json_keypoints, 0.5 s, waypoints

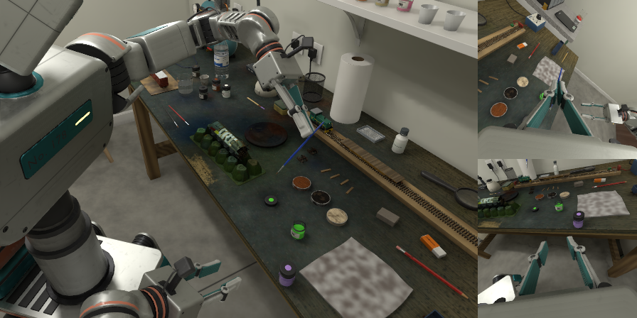R 515 -77 74, 40 75 -53, 88 -47 0, 47. L 631 199 277, 57 -57 -60, -44 -82 36, 2. Camera 642 -445 706, -19 75 -64, 97 25 0
{"right": {"points": [466.9, -167.1, 138.0, 485.1, -61.8, 74.0, 544.3, -93.1, 74.3]}, "left": {"points": [563.5, 267.2, 348.8, 626.5, 190.3, 280.7, 636.1, 208.3, 272.8]}}

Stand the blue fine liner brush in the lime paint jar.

{"right": {"points": [467.0, -167.3, 138.1, 485.1, -61.9, 74.1, 544.3, -93.2, 74.4]}, "left": {"points": [582.7, 172.1, 310.2, 666.8, 110.7, 249.6, 676.8, 128.2, 249.2]}}
